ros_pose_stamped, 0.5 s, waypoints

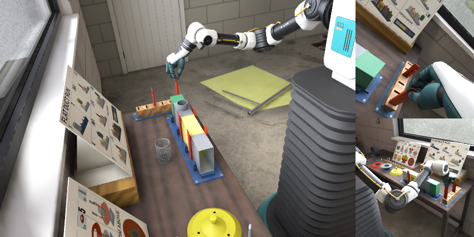R 510 -475 950, 9 -1 -100, 100 0 9, 0, tips 15 42 124, 25 52 126, 5 52 124, -10 42 57, -21 41 52. Base. Camera 759 687 1521, -16 -81 -56, -96 26 -10
pose: {position: {x: 0.5103, y: -0.4755, z: 0.9499}, orientation: {x: 0.707, y: 0.706, z: 0.028, w: 0.035}}
gripper: {position: 0.0000}
thumb: {thumb_x: 0.0153, thumb_y: 0.0421, thumb_z: 0.1239}
index: {index_x: 0.0248, index_y: 0.0516, index_z: 0.1256}
middle: {middle_x: 0.0051, middle_y: 0.0524, middle_z: 0.1243}
ring: {ring_x: -0.0103, ring_y: 0.0419, ring_z: 0.0565}
little: {little_x: -0.0215, little_y: 0.0407, little_z: 0.0518}
base: {forward: 0.0000, left: 0.0000, turn_left: 0.000}

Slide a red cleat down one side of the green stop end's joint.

pose: {position: {x: 0.4791, y: -0.3813, z: 1.0159}, orientation: {x: 0.705, y: 0.706, z: 0.045, w: 0.050}}
thumb: {thumb_x: 0.0212, thumb_y: 0.0797, thumb_z: 0.1008}
index: {index_x: 0.0179, index_y: 0.0309, index_z: 0.1149}
middle: {middle_x: 0.0050, middle_y: 0.0368, middle_z: 0.1145}
ring: {ring_x: -0.0103, ring_y: 0.0428, ring_z: 0.0559}
little: {little_x: -0.0213, little_y: 0.0413, little_z: 0.0509}
base: {forward: -0.0001, left: 0.0000, turn_left: 0.000}
